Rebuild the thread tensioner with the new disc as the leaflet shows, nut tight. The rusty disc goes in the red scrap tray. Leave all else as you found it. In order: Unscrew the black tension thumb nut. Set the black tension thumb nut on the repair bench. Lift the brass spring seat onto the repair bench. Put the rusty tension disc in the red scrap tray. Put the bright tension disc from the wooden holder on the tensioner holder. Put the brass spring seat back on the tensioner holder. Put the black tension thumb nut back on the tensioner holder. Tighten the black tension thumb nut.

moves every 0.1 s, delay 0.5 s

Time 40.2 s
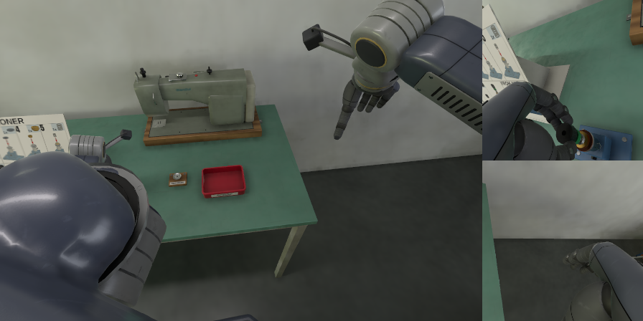C549 R555575347500600500556500583096t515488623i521606624m504606625r487607622l472604602e595538269 L387652367501600500580499441018t515468624i524435625m507435625r490460558l479460552e419618274

L500497498499479501500
hold
hold
hold
hold
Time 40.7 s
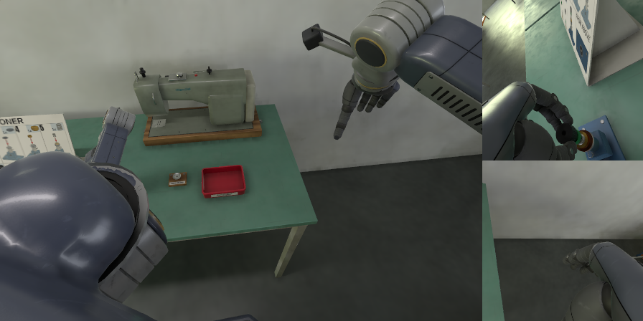C549 R555575347500600500556500583096t515488623i521606624m504606625r487607622l472604602e594538269 L387651367501600501593499537018t515469624i524436625m507436625r490458556l478459551e417609298

L500498498500498500500t501492498i499503499m500504498e497494504
L500498498500500500500t499500500i500501500m500501500e495493502
L499498498500519500500t500502500i500499500m500499500
L499498498500541500500t500502500i500497500m500497500
L500499497500551500500t500503500i500495500m500496500
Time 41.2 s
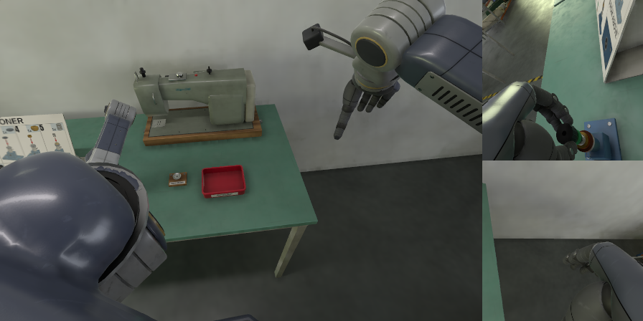C549 R555575347500600500556500583096t515488623i521606624m504606625r487607622l472604602e595538268 L387651367500600500584500554018t515469624i524436625m506436625r490457556l478459551e418607303

L501499497500553500500m500496500
L501500498500554499500i500498500
L501500499500554499500t500501500m500498500r500502502l500501501
L502500499501554500500t500502500m500499500r500501504l500501503
L501499499501553500500r500502507l501502506
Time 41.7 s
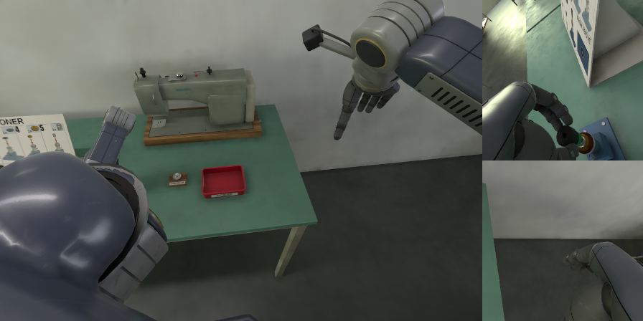C549 R555575347500600500556500583096t515488623i521606624m504606625r487607622l472604602e595538268 L386651367500600500598500518024t516473624i524434625m507434625r490457556l478459551e414607295

L500498498501548499500i500499500
L499499498501543499500r500500504l500500503e486482489
L499499499501541499500r500500502l500500503
L499498500501541499500r500500502l500500502
L499498500501541500500
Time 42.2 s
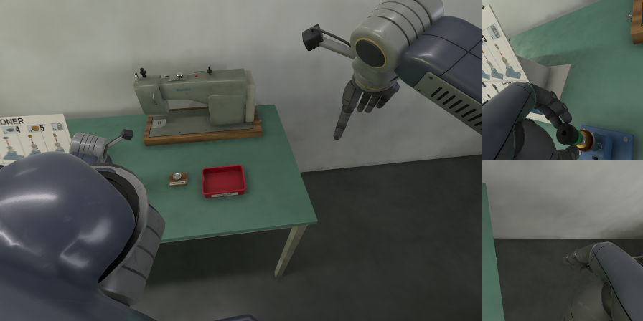C549 R555575347500600500556500583096t515488623i521606624m504606625r487607622l472604602e595539269 L387652366500600499567499426030t515475624i524431625m507430626r490458559l478460553e408608270

L499498500501543500500r500500502l500500501e498498527
L499498500500545500500r500501501e505505539
L501499499500548499500t500492500i500508500m500509500r500501501e504498549
L501500499500550499500t500498500i500502500m500501500
L500498500501543500500t500498500i500502500m500502500
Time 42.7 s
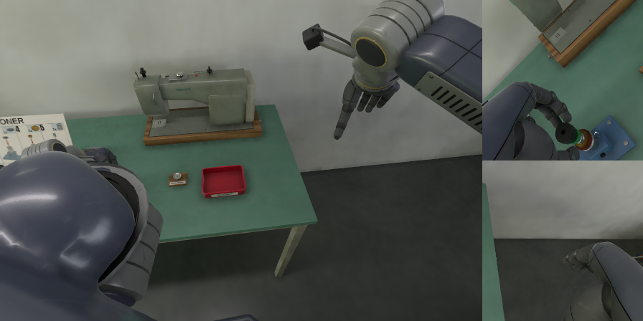C549 R555575347500600500556500583096t515488623i521606624m504606625r487607622l472604602e595538269 L386651366500600499493499400031t515476624i524430625m507430626r490459564l478461559e401598265

L500497499501527500500t500496500i499500500
L500498498500504500500t500496500i499500500e504500509
L500500497499477501500t500498500
L500500497500458501500t500495498i500503499m500504498r500500499
L501499497500449500500t501489496i500507498m499507497r500500497l501500497
